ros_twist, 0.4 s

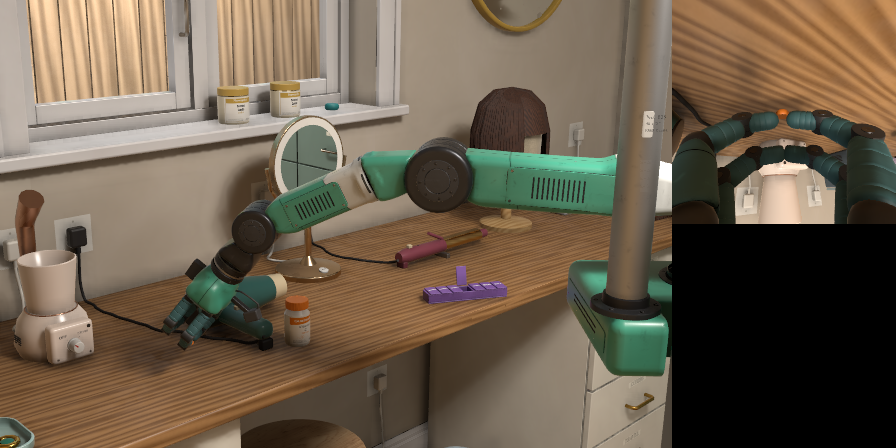R 214 810 59, 12 57 -81, -97 23 1, 6, tips 18 -12 131, 18 10 131, -18 6 130, -18 -7 130. Camera -1181 486 642, 96 4 -26, 4 -100 0

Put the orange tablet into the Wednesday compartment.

twist: {linear: {x: 0.131, y: -0.159, z: 0.111}, angular: {x: -0.17, y: 0.13, z: -0.36}}
gripper: {position: 0.000}
thumb: {thumb_x: 0.000, thumb_y: 0.000, thumb_z: 0.000}
index: {index_x: 0.000, index_y: 0.000, index_z: 0.000}
middle: {middle_x: 0.000, middle_y: 0.000, middle_z: 0.000}
ring: {ring_x: 0.000, ring_y: 0.000, ring_z: 0.000}
